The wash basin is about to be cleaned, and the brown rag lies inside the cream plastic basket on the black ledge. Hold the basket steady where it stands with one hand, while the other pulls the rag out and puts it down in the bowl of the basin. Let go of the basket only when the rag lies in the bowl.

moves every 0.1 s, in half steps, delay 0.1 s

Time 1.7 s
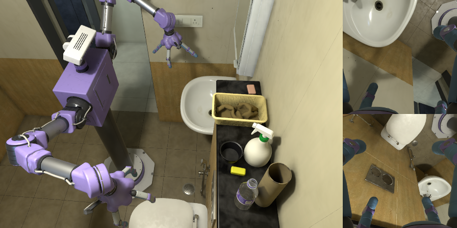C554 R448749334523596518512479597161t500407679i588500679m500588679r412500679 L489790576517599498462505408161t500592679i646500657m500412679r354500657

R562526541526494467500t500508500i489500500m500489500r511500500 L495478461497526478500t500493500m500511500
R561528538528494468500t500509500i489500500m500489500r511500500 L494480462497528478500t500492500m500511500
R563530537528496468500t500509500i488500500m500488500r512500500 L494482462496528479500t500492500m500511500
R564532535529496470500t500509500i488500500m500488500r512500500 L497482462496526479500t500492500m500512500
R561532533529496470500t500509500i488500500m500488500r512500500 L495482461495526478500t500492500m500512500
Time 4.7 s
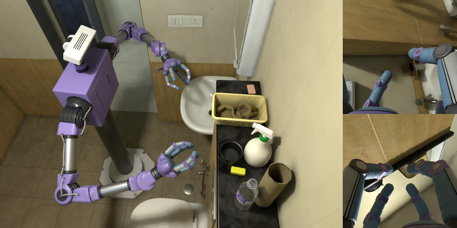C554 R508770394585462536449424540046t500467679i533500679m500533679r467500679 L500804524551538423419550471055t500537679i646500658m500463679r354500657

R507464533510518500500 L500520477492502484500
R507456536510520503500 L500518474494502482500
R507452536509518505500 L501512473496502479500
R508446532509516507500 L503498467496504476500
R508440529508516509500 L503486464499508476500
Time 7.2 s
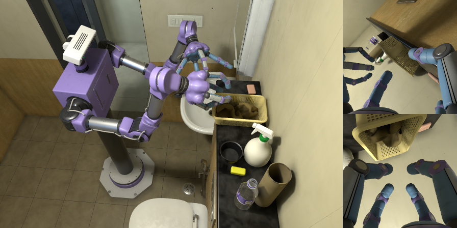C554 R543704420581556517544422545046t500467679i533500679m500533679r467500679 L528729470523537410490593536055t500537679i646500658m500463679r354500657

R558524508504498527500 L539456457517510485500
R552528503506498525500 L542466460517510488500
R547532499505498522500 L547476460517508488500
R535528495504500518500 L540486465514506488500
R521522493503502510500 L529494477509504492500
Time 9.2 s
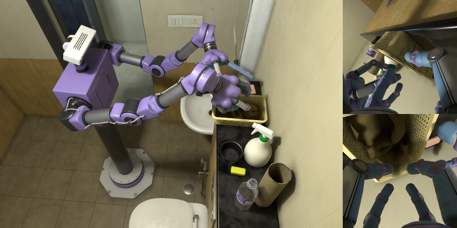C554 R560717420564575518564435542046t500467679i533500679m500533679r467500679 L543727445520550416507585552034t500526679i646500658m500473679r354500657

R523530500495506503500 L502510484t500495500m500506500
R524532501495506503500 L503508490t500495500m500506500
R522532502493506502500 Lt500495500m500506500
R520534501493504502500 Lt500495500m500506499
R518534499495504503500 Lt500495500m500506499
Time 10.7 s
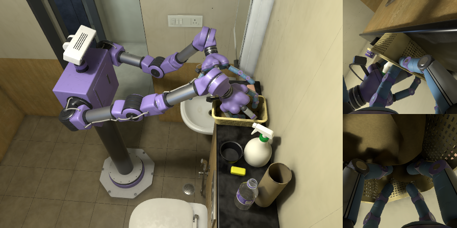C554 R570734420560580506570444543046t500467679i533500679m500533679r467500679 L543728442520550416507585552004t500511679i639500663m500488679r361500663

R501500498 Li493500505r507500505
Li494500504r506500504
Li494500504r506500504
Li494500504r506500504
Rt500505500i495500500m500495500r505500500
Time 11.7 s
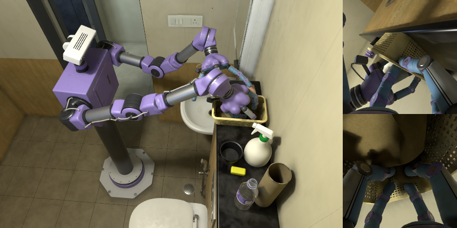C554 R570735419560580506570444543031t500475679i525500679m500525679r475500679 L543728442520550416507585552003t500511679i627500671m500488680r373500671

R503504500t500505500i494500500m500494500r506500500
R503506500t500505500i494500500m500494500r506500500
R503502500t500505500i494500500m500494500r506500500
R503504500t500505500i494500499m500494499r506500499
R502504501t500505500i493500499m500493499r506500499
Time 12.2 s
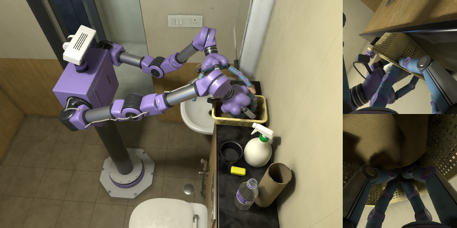C554 R571736419560580506570444543015t500482679i517500679m500517679r483500679 L543728442520550416507585552003t500511679i627500671m500488680r373500671

R503504500t500505500i494500500m500494500r506500500
R503504500t500505500i495500500m500495500r505500500
Rt500506500i494500500m500494500r506500500
Rt500506499i492500499m500492499r507500499
Rt500508499i490500500m500490500r509500500
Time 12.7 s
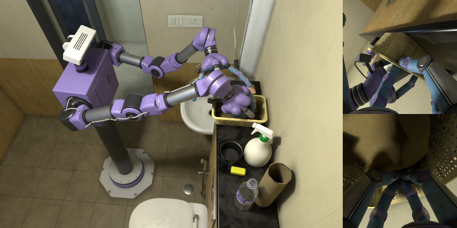C554 R571736419560580506570444543007t500487681i514500682m500513682r487500681 L543728442520550416507585552003t500511679i627500671m500488680r373500671

R500502500t500503498i495500497m500493498r511500499
Rt500506497i491500496m501491496r511500498
R500498500t500512493i479500491m501480491r517500491
R498486499501500498500t500518491i470500486m501472486r524501485
R494472498501502496500t500521488i465500481m501466481r528500480
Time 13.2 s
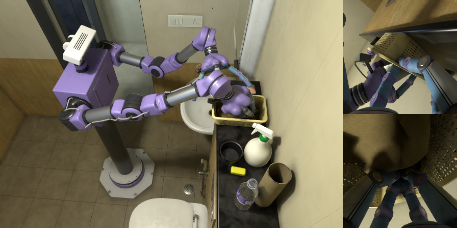C554 R571736419560579506570443543004t500488681i513500684m498512684r491500683 L543728443520550416507585552003t500511679i627500671m500488680r373500671

R490458497499502494500i465500480r529500481
R487448497499500492500
R481432498499500489500r528500482
R478422495499502489500
R472414496500502487500
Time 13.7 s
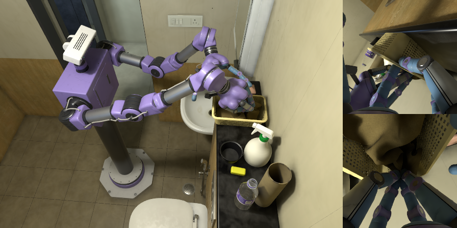C554 R568720418567574505566438543004t500489681i512500685m498512684r491500682 L543728442520550416507585552003t500511679i627500671m500488680r373500671

R470408496500502484500m502466480
R468410495498502483500
R465408495498502483500
R463410499499502482500
R464414497498502483500
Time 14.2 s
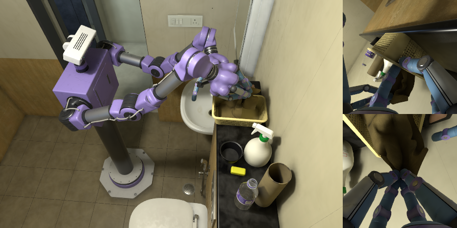C554 R559695418578563503556429542003t500488681i512500685m498511684r491500682 L543728442520550416507585552003t500511679i627500671m500488680r373500671

R466424498500502484500
R468436498500502487500
R478456498500502490500
R487474500499500494500
hold
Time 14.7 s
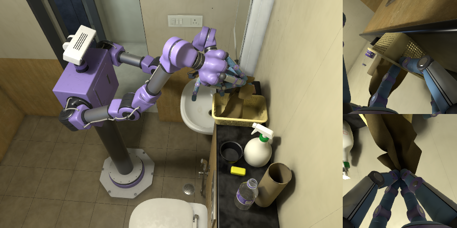C554 R552680417584555501549424542003t500488681i512500685m498511684r491499682 L543728442520550416507585552003t500511679i627500671m500488680r373500671

hold
R503500500
hold
hold
hold
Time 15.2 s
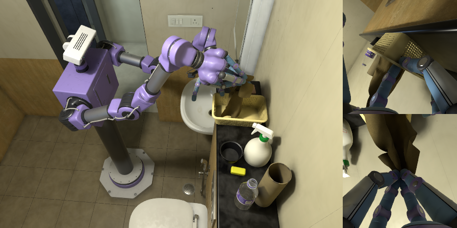C554 R552680417584555501549424542003t500488681i512500685m498511684r491499682 L543728442520550416507585552003t500511679i627500671m500488680r373500671

R480492489504496498500
R457482476511490496500
R432476457518484494500
R417478444523478493500
R410494439526476493500
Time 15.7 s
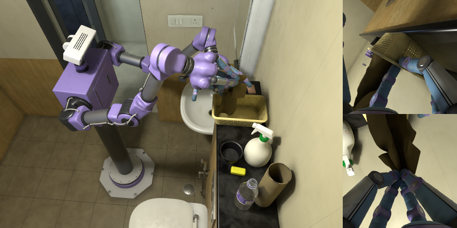C554 R540676410585550516541417537003t500488681i512500685m498511684r491499682 L543728443520550416507585552003t500511679i627500671m500488680r373500671

R412512440528474494500
R422544451528472497500
R431570461527470501500
R445592479525472504500
R457604494523472506500
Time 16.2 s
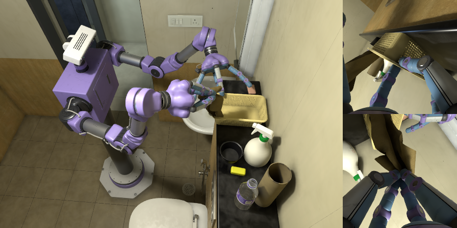C554 R520688400580540545532408525003t500488681i512500685m498511684r491499682 L543728442520550416507585552003t500511679i627500671m500488680r373500671

R468610508521472509500
R479612514520474511500
R486612524520476511500
R492612529518478512500
R495610535517478511500
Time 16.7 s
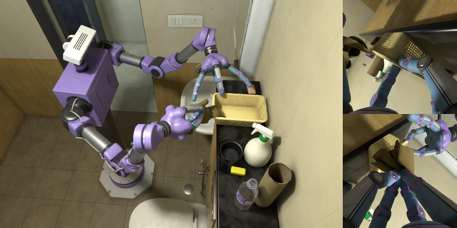C554 R514717405566535566534407515003t500488681i512500685m498511684r491499682 L543728442520550416507585552003t500511679i627500671m500488680r373500671

R499606543518478509500
R501604550518480509500
R503602554517480511500
R503598561517480511500 L500500500
R505594565518482509500
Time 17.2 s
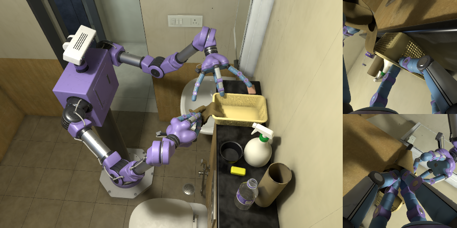C554 R514743419551529581540409507003t500488681i512500685m498512684r491500682 L543728442520550416507585552003t500511679i627500671m500488680r373500671

R504590572518482509500
R507586575518482509500
R506582579518482506500
R505578581518484506500
R504576585518486506500
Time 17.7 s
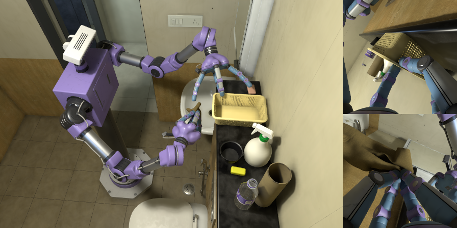C554 R514765440536517592546411498003t500489681i512500685m498511684r492499682 L543728442520550416507585553003t500511679i627500671m500488680r373500671

R506574586517486508500
R506572589517486508500
R506568589518488506500
R506568589518488506500
R506570589515488507500
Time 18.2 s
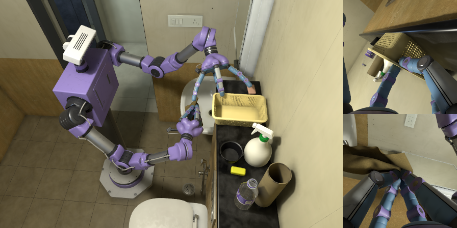C554 R515784464524503597552415490003t500489681i512501685m498511684r492499682 L543728442520550416507585553003t500511679i627500671m500488680r373500671

R506572589515488507500
R506574586514488508500 Lt500496498m499509495
R508576583512488507500
R509576581512490507500
R513580580509490507500
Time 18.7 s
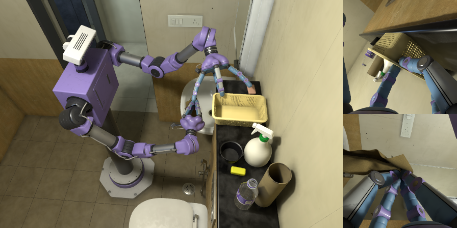C554 R517803487514491599559421485003t500489681i512501685m498511684r492499682 L543728442520550416507585553003t500511679i627500671m500488680r373500671

R517580578507492508500
R523582574502494507500
R527584570499498507500
R530586562497500508500
R532588559494502508500
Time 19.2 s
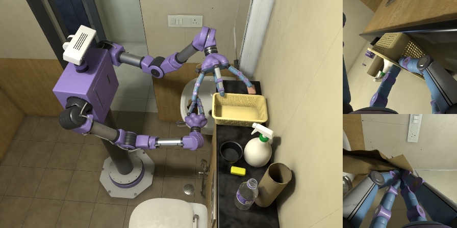C554 R523825506509488599565425485003t500489681i512501685m498511684r491499682 L543728442520550416507585553003t500511679i627500671m500488680r373500671

R533592555489502507500
R534594550485504506500
R532596546482506506500
R530598542479506507500
R527600537475506509500
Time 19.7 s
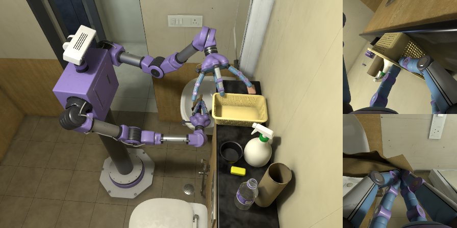C554 R531851520511500599568427492003t500489681i512501685m498511684r491499682 L543728442520550416507585553003t500511679i627500671m500488680r373500671

R524600534473508509500
R521604532471508508500
R519604528468508508500
R515594520467510507500
R512580514469510506500
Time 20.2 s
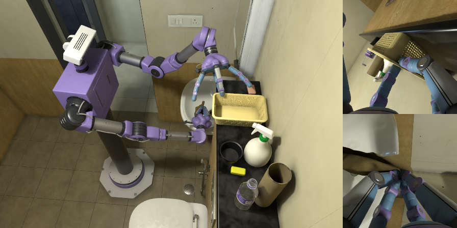C554 R535878529516525595573432506003t500489681i512501685m498512684r491499682 L543728442520550416507585552003t500511679i627500671m500488680r373500671

R510564510476508504500
R508548506480506502500
R506532502483504502500
R504520501
R504510501
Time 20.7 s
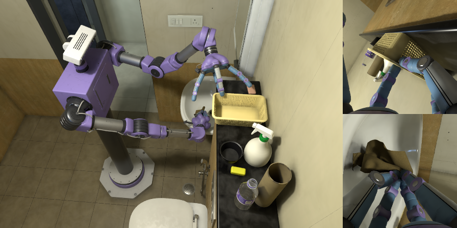C554 R536890530519540590575435513003t500489681i512501685m498511684r491499682 L543728442520550416507585552003t500511679i627500671m500488679r373500671

hold
R500500500497500500500
hold
hold
hold
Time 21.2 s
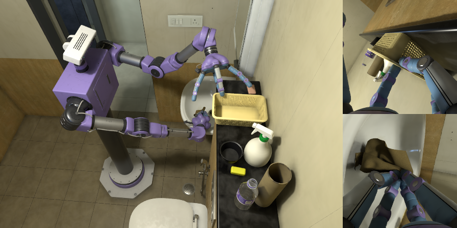C554 R536891530519541589575436514003t500489681i512501685m498511684r491499682 L543728442520550416507585552003t500511679i627500671m500488679r373500671

Rt500516490i471499483m502472484r523501485
R500498500t500501495i490499491m502491492r502501495
R502496501503502500500t500486498i514499497m502512495r485501496
R500496503t500483500i521500497m502518495r478501499
R502494501503500500500t500481500i522500496m502524497r478501499
R499494502503500500500t500491500i512500497m501515499r487500500
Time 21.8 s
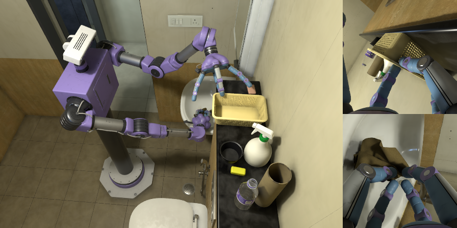C554 R537890531519539590575435512033t500472679i528500680m500525678r474500679 L543728442520550416507585552003t500511679i627500671m500488679r373500671

R500492503504500498500t500498499i503500498m500505500
R499494504504500498500t500501500i498500500r499500500
R502492504506500499500
R500494503r501500500
R502492501503500500500
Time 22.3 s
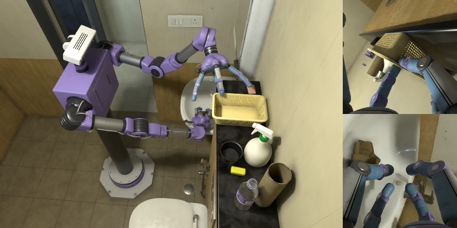C554 R537887531520536591575434510041t500470679i530500679m500530678r470500679 L543728442520550416507585552003t500511679i627500671m500488679r373500671

R499494502
R499496502503500500500
Lm501509496
hold
hold
